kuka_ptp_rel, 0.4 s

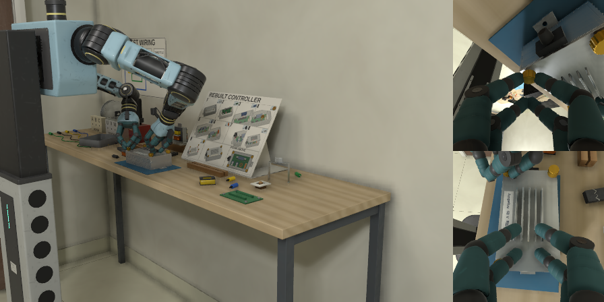R joints 54 50 -86 111 80 -46 53, 380 -48 77, -1 58 -82, 100 1 0, 16, tips 19 -16 131, 19 16 131, -19 16 131, -19 -16 131. L joints 66 43 -97 105 -83 63 14, 334 66 76, -33 -37 -87, 76 -65 -1, 10, tips 19 14 129, 19 -13 130, -19 -5 130, -19 4 131. Torso joints 810. Base. Camera -717 -1578 461, 68 70 -21, 72 -69 -1

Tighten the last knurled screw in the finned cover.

R: GRIP(15.8)
R: SET_ring({ring_x 0.0, ring_y 0.3, ring_z 1.4})
L: PTP_REL {A1 0.10, A2 -0.31, A3 0.03, A4 -0.25, A5 -0.12, A6 0.63, A7 -0.76}
L: GRIP(0.0)
L: SET_index({index_x 0.0, index_y -0.1, index_z -1.9})
